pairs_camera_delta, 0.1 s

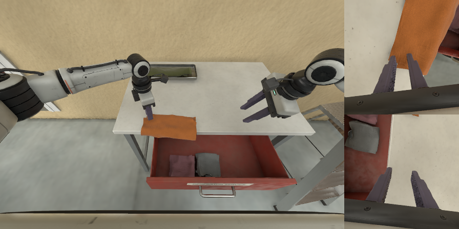R 291 -4 519, -17 38 91, 3 -92 39, 44. L -109 2 629, 0 61 79, 38 73 -57, 25. Base. Head 0 52. Camera 1328, 0 -62 -79

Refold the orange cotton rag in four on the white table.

R: position x=+0 y=+0 z=+0 | L: position x=-1 y=-5 z=-10 rotation rx=-0.3 ry=-5.2 rz=-6.6 grip=+2 | base forward=+0 left=+0 turn_left=+0.0 | head pan=+0.0 tilt=+0.1
